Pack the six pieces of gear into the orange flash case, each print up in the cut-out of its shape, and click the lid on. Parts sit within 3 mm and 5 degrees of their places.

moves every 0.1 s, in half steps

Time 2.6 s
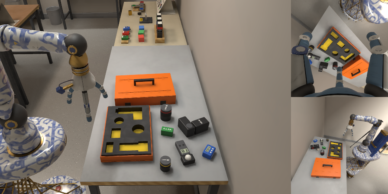C538 R446654438500600500478500598143t500418647i571541647m429541647e365592445

hold
hold
Re500494500
Re500486500
R500502500e500480500
Re500476500
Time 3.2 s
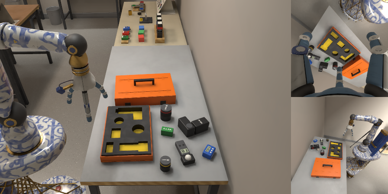C538 R446654438500600500478500598143t500418647i571541647m429541647e365589445

Re500470500
Re502466499
Re502462501
Re504460501
Re504458501
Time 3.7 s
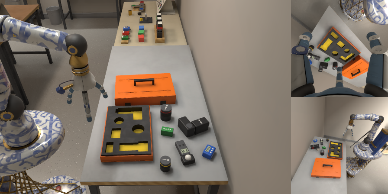C538 R446654438500600500478500598143t500418647i571541647m429541647e366580445

Re507458502
Re507458502
Re509458502
R498500501e509458502
Re509462502
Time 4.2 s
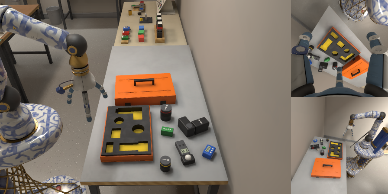C538 R446654439500600500478500598143t500418647i571541647m429541647e368569446

R500498500e509466502
Re509472502
R500498500e507476502
Re504482501
hold
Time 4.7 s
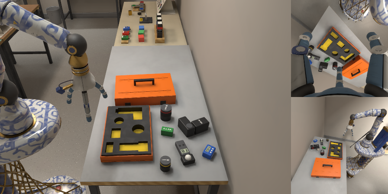C538 R446654439500600500478500598143t500418647i571541647m429541647e370562446

R500498500
hold
hold
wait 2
B505502503
B512504507
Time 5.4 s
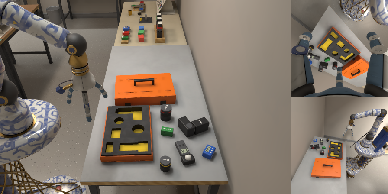C538 R446654439501600500478500598143t500418647i571541647m429541647e371562447

B520506512
B526508516
B532511519
B537513522
B541514525
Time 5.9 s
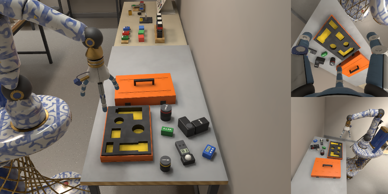C538 R460654453501600500472500596143t500418647i571541647m429541647e384562456

B544515527
B545515527
B546516527
B544515527
B542515526
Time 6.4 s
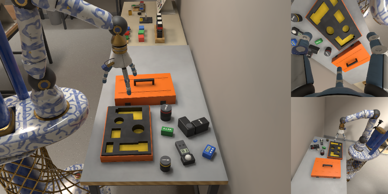C538 R480654479500600500463500593143t500418647i571541647m429541647e403562474

B538513524
B534511520
B528509517
B522507513
B515505509
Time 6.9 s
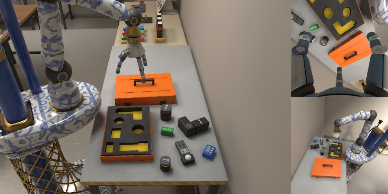C538 R492654498500600500456500590143t500418647i571541647m429541647e416562487

hold
hold
hold
hold
hold
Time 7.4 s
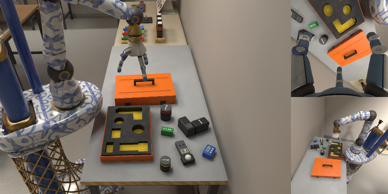C538 R493654499500600500455500589143t500418647i571541647m429541647e417562489

hold
R518512490t500501500i499500500m501500500
R540526480500498500500t500507500i494497500m506497500
R566542468500496500500t500512500i490494500m510494500
R580554459500494500500t500511500i491494500m509494500
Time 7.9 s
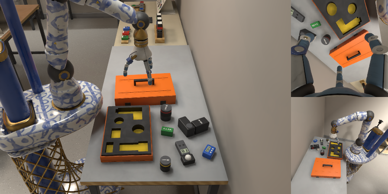C538 R501659496500600500454500589133t500426647i564537647m436537647e426563493

R589560455500492500500t500508499i491495499m509495499
R594562451499490498500t500506500i491495500m509495500
R594562451499488498500t500505500i490495500m510495500
R594562451499488498500t500506500i490494500m510494500
R594564451499488498500t500507500i490494500m510494500
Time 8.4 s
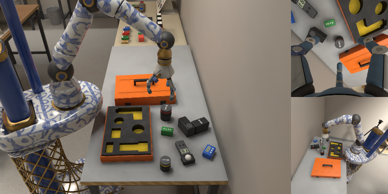C538 R525675484499600500446499584103t500437647i550529647m450529647e455576498

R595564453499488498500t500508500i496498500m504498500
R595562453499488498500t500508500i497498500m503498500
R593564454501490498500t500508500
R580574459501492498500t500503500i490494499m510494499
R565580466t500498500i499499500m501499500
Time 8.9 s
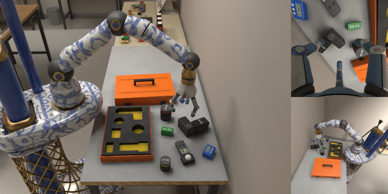C538 R549693472498600500438499578084t500448647i542524647m458524647e478598490

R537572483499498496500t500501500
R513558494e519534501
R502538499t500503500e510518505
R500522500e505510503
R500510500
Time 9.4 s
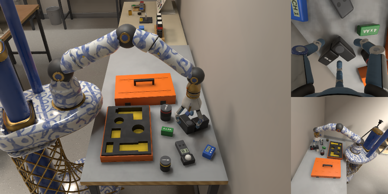C538 R554707469500600500437500578084t500450647i543525647m457525647e484608489

hold
hold
hold
R503498516
R506498534
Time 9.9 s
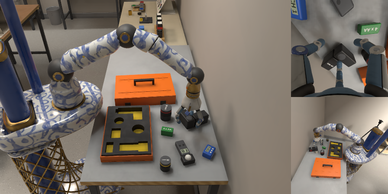C538 R554707471500600500437500578084t500450647i543525647m457525647e484608490

R508498548500502500500
R508498554500504500500
R508498548
R506498536
R503500518
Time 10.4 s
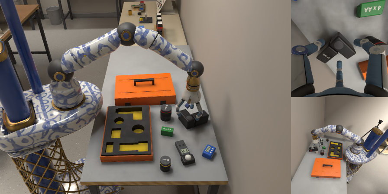C538 R556707483500600500438500579084t500450647i543525647m457525647e484609496

R502502506
R500502500
hold
hold
R502516499t500503500i498499500m502499500
R504532499t500508500i493496500m507496500
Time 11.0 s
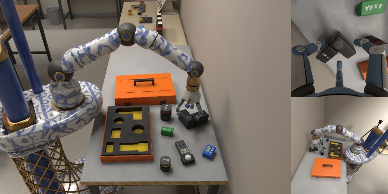C538 R556707483500600500438500579084t500450647i543525647m457525647e484610496

R504540499t500512500i490494500m510494500
R502536499500502500500t500512500i489494500m511494500
R500526500t500512500i489494500m511494500
R500514500t500504499i495497499m505497499
R500506500t500512496i485491494m516491494
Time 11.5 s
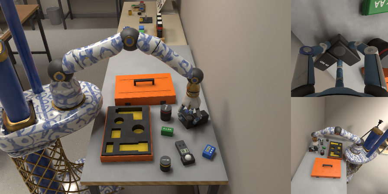C538 R557716483500600500439500579054t500465647i530517647m469518647e487614495

Rt500522491i474485487m527483486
Rt500528488i468482482m533480481
Rm532480482
R500494500t500526489i469483483
R500484500i469483484
R498468501
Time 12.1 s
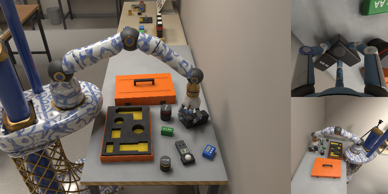C538 R557716483500600500439500579050t500467645i528515645m471517646e486614495

R496448501500502500500
R489422503500516500500e477452515
R475408506500536500500
R464418511499562498500
R453440512500584500500
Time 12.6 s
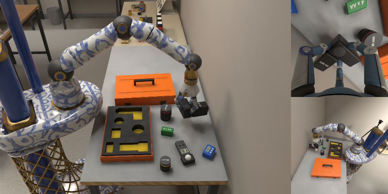C538 R552697484500600500461500592050t500467645i527516645m471517646e479601499

R450460513500594500500
R447472512500594500500
R445482512500594500500i470484484m532479482e464470540
R444488515501594502500e465476542
R444492517500594500500e464478540
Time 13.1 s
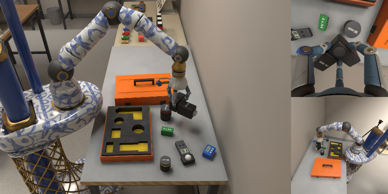C538 R538691488500600500545500589050t500467645i527516645m471517646e469591509

R444494515498592501500e463478538
R443494513498592501500e465480536
R443494513500594500500e465482536
R443494513500594500500
R442496515498592501500
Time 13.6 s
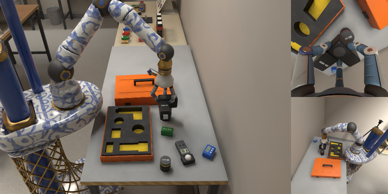C538 R523690491500600501597499523050t500467645i527516645m470517646e459585518

R444496515498592501500
R443494513500594500500
R443494513501594502500e462496541
R444496515499594502500
R442498515499592502500
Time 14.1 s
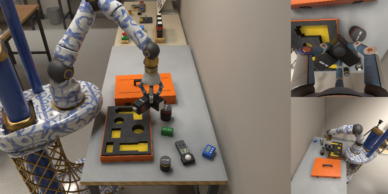C538 R508689495500600501581500441050t500467645i527516645m470517646e448582528

R438500514498592501500
R428512517498582501500e454504541
R424526518499568502500e458508540
R447540512499540502500
R476546505
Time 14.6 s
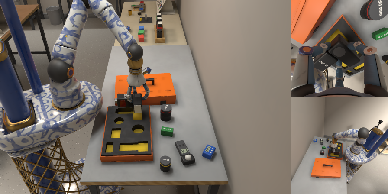C538 R491695499500600500528500404050t500467645i527516645m470517646e438583536

R496538501
R500522500
R499510498500500500500
R499504498i471482484
R500500500
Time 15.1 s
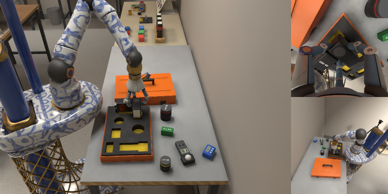C538 R490702499500600500527500404050t500467645i527516645m470517646e442586537

hold
hold
hold
R501500504501498502500
R503504510499496504500
R502508508499496502500
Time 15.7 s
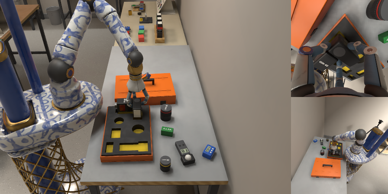C538 R491703501499600500529500404050t500467645i527516645m470517646e442586538

R501510504
R499512498
R501514498
R500520500
R500524500
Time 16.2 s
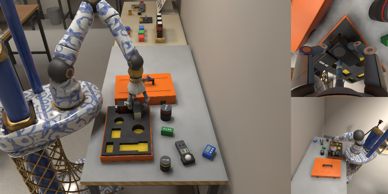C538 R491708501499600500529500404050t500467645i527516645m470517646e445589538

R499522498
R500518500
R498510501i472483485m532478481
hold
hold
hold
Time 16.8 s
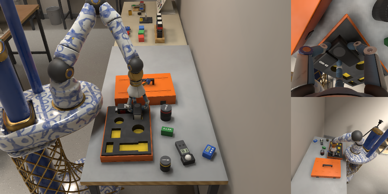C538 R491711501499600500529500404050t500467645i527516645m470517646e448591538

R500502500t500514496i485491494m518488493
Rt500501500i499500500m501500500
R500502500t500499500i501500500m499500500
Rt500499500i501501500m499500500
R499496498t500498500i501500500m499500500
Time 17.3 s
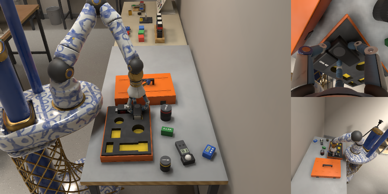C538 R491712501499600500529500404054t500465646i529517646m468518647e448591538

R502488499t500498500i502501500m499501500
R504472499t500491500i509505501m493505500e484492503
R512458498t500486500i514508500m487509499e480488502
R539452497t500487500i513507500m485509499e493494498
R569452494500502500500m492505500e513506496
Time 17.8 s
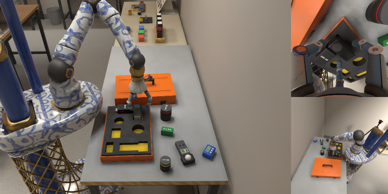C538 R494704500499600500529500404082t500451646i541524646m456525646e445589538

R591456491500504500500i504502500m498501500e532518495
R600460491e545526491
R603466490501504498500m502499500e550530487
R602474491e554534484
R585500491501502498500
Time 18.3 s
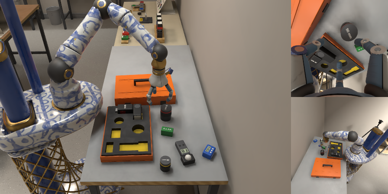C538 R520694498499600500526500403088t500448646i544525646m455526646e457596536

R563526494
R535538498
R512536498
R500528500
R498518501499502498500
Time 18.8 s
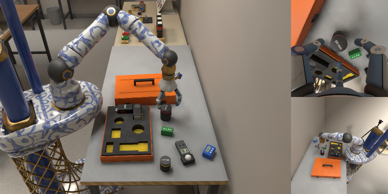C538 R529702497499600500526500403088t500448646i544525646m455526646e465604534

R498508501
hold
hold
R499518502t500506500i495497500m505497500
R499538504t500511500i490494500m510494500
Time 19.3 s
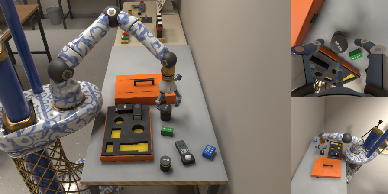C538 R529703498500600500525500403087t500449646i544525646m455526646e466604534

R499544502t500512500i489494500m511494500
R501540502t500512500i490494500m510494500
R500528500t500511500i490495500m510494500
R500518500t500506499i492495498m508495498
Rt500514496i481489493m520489493
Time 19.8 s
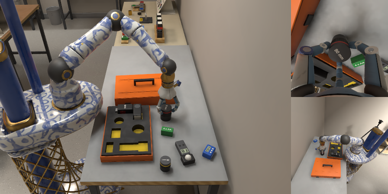C538 R529713498500600500525500403054t500466646i530517646m469518646e469609534

Rt500524490i470483485m531482485
Rt500526489i467482483m533481483
hold
R498496501e498504507
R498488501
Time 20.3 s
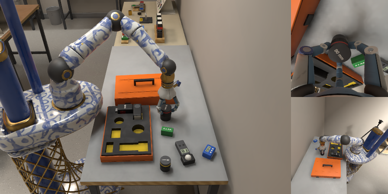C538 R528713498500600500525500403051t500467646i529516645m470517646e468609535

R499476498
R496462495
R483442486500498500500
R468428476500494500500
R448432457500488500500
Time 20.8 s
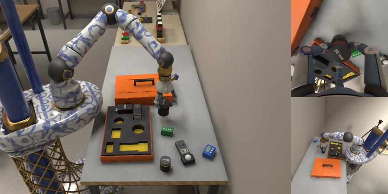C538 R524700494501600500528500404051t500467646i529516645m470517646e464601534

R433442443501482502500e464440477
R422454436501480502500e465444473
R417464433501478502500
R417470431499478502500
R417476431499480502500
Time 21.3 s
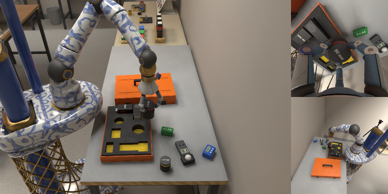C538 R506690478501600500544500410051t500467646i529516645m470517646e454585525

R425496437499486502500
R438518447500490500500e501484468
R464532469e517504480
R486536488499498502500e523514493
R497528497
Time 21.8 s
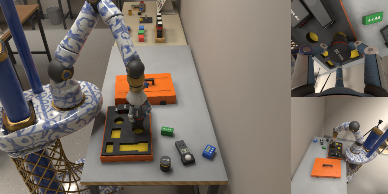C538 R493696467500600500551500414051t500467646i529516645m470517646e454581518

R500518500
R500510500
R500506500
hold
hold
hold
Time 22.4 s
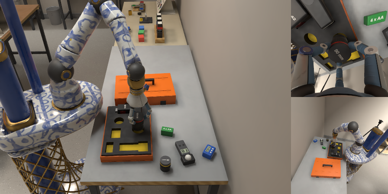C538 R493699467500600500551500414051t500467646i529516645m470517646e457583517

R499504498499500498500
R499510498499500496500
R499514498
R500516500
R500522500
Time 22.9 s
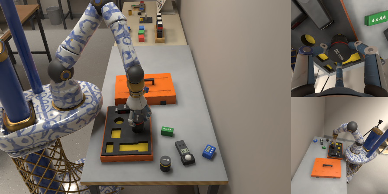C538 R493703467501600500551499414051t500467646i529516645m470517646e458584516

R499528498
R500528500
R500522500
R500510500
hold
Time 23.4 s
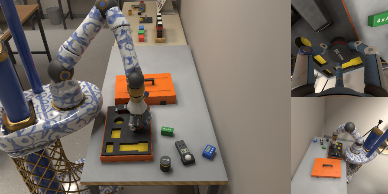C538 R493709467501600500551499414051t500467646i529516645m470517646e463587515

R498498501i468484483m532481483
hold
R500500500t500519493i475487489m525485489
R500502500t500507498i491495497m509495497
R500502500t500499500i501500500m500501500
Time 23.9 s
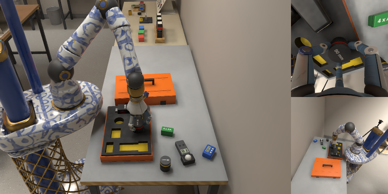C538 R493709467501600500551499414053t500467646i529517646m469517646e463587515

R500502500t500499500i501500500m500501500
Rt500499500i501500500m499501500
R500496500t500498500i501501500m499501500
R500488500t500494500i505503500m495502500
R502472499t500487500i511507500m491505500
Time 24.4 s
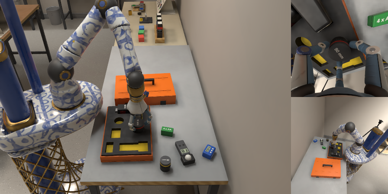C538 R493708467501600500551499414063t500461646i534519646m466520646e462587515

R507456496t500490500i509506500
R535452483500504500500i506504501e495500510
R567458472501508502500t500498501
R592480460501514502500
R603500453500518500500
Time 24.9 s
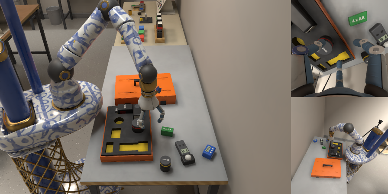C538 R508699460500600500544500410080t500452647i542524647m459523646e465589515

R605508452500518500500
R607510453499518498500
R607512453499520498500
R605516452499520498500e558574449
R589534461501514498500e550574450
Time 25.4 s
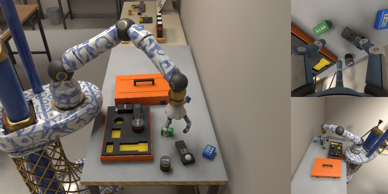C538 R536702449499600500529500404080t500452647i542524647m459523646e482608505

R568552469501508498500e539570455
R539554482
R515548494
R502532499
R500520500
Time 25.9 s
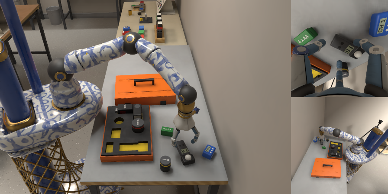C538 R543713446499600500526500404080t500452647i542524647m459523646e488620498

hold
R500502500
R500500500
hold
R500502500t500503500i498499500m502499501
R501514502t500509500i493496500m507496501
R501530504500502500500t500512500i490494500m510494501
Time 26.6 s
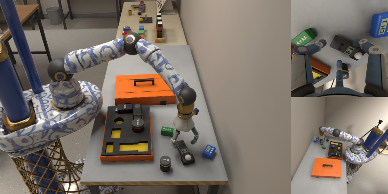C538 R543715446500600500526500404075t500455647i540523647m461522647e489621498

R501536504t500512500i489494500m511494500
R499534502t500513500i489494500m511494500
R498524501t500506500i490495500m505497500
R500516500t500505500i495497500m501500500
Rt500506498i494497498m507496498
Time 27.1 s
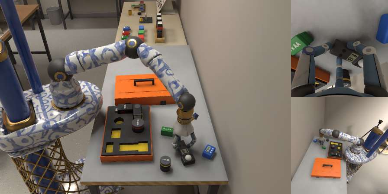C538 R543723446500600500526500403047t500470647i527515647m471516647e490625497

Rt500515494i483490492m521489491
Rt500522490i473485485m531483484
Rt500519492i475487487m527485486
R500492500t500517493i476489489m525486488
R498484501i477489489m524487488
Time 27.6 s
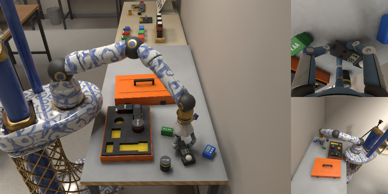C538 R543723446500600500526500403041t500474646i526514646m474514646e490625497

R498472499t500516493i477490489
R491460498500498500500t500516494i477490490m524487489
R472444498500488500500e484456517
R449432496500474500500
R423436494498454501500
